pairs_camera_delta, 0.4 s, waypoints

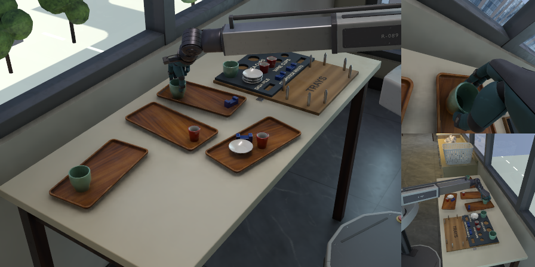R -80 -171 1839, 1 83 55, -40 -51 77, 51, tips 15 14 122, 24 81 123, 6 80 123, -8 30 72, -17 30 63. Base. Camera 1755, -2 -83 -56

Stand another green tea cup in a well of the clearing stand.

position x=+0 y=-4 z=-2 grip=-15 thumb thumb_x=+1 thumb_y=+13 thumb_z=-2 index index_x=-1 index_y=-5 index_z=+0 middle middle_x=+0 middle_y=-9 middle_z=-1 ring ring_x=+0 ring_y=-2 ring_z=-6 little little_x=+1 little_y=-1 little_z=-4 | base forward=+0 left=+0 turn_left=+0.0
